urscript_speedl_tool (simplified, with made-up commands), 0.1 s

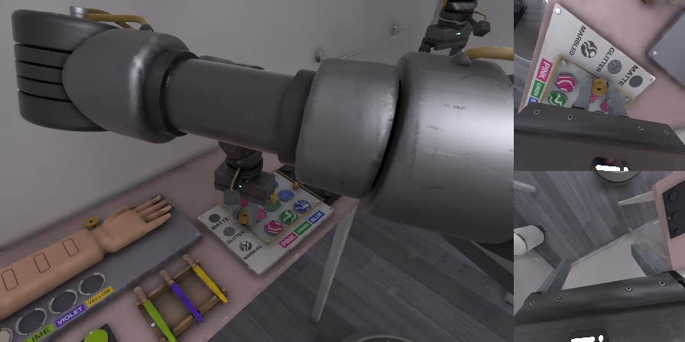R 472 292 784, 0 100 0, -89 0 -45, 110. L -15 482 442, 0 100 0, -90 0 44, 27. Base. Camera 521, 1 63 78, 100 -2 0

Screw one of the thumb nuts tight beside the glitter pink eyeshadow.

right: speedl(in_tool([0.000, 0.000, 0.000, 0.00, 0.00, 0.00]), a=5)
right: rq_move(0)
left: speedl(in_tool([0.000, 0.000, 0.000, 0.00, 0.00, 0.00]), a=5)
left: rq_move(217)
set_base([0.000, 0.000, 0.00])
